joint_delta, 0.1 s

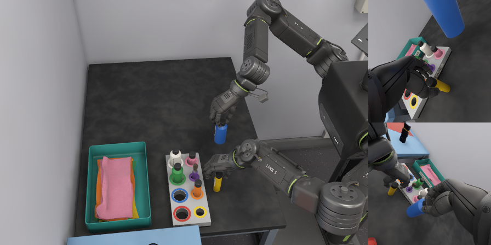R joints 123 31 -108 114 -99 63 -110, 494 -30 217, 0 0 -100, 96 30 0, 15, tips 13 26 105, 19 53 106, 3 54 105, -11 47 102, -23 49 92. L joints 109 40 -117 115 64 -47 60, 515 82 90, 0 0 -100, -88 48 0, 37, tips 13 -15 104, 17 -64 105, 3 -64 106, -11 -65 102, -24 -66 92. Torso joints 609. Base. Camera 739 782 1107, -10 -68 -73, -99 12 3

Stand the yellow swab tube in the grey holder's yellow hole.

R500500500500500500500485t502518494i499489497m500493497r500500500l500500500 L502502500501503500497490t500495500i500505500m501506500r500505500l500503499 B500500500
